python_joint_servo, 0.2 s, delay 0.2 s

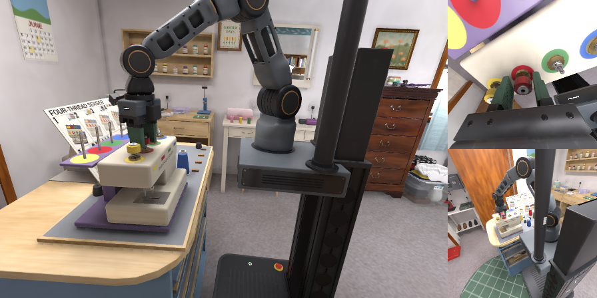R joints -34 25 103 -1 53 49, 433 227 234, 0 0 -100, -24 -97 0, 37. Torso joints 579. Base. Camera 179 744 406, 8 -94 -33, -99 -10 5
arm.servo_j([-0.597, 0.430, 1.803, -0.020, 0.923, 0.847])
arm.gripper.move(0.037)
torso.move(0.579)
base.move(0.000, 0.000, 0.000)

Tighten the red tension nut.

arm.servo_j([-0.596, 0.428, 1.807, -0.021, 0.918, -0.069])
